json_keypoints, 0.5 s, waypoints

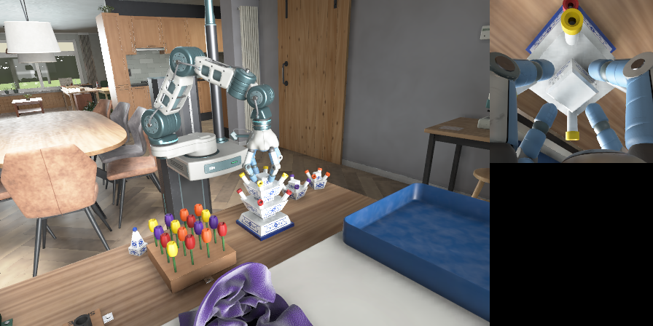R 452 34 937, -1 1 -100, 1 100 1, 59, tips 0 -39 158, 39 0 157, 0 39 157, -39 0 157. Base. Camera 1204 -551 1306, -78 53 -32, 57 82 -5
{"arm": {"points": [452.7, 32.8, 1057.0, 451.4, -5.7, 936.8, 452.5, 73.0, 937.3], "thumb": [0.0, -38.9, 157.5], "index": [39.0, 0.0, 157.5], "middle": [0.0, 38.9, 157.5], "ring": [-38.5, 0.0, 157.1]}, "base": [0.0, 0.0, 0.000]}

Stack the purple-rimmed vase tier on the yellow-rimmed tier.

{"arm": {"points": [423.6, 116.5, 1096.0, 425.7, 80.7, 976.0, 421.9, 152.4, 976.0], "thumb": [0.0, -36.1, 157.6], "index": [35.4, 0.0, 158.0], "middle": [0.0, 35.4, 158.0], "ring": [-36.1, 0.0, 157.1]}}
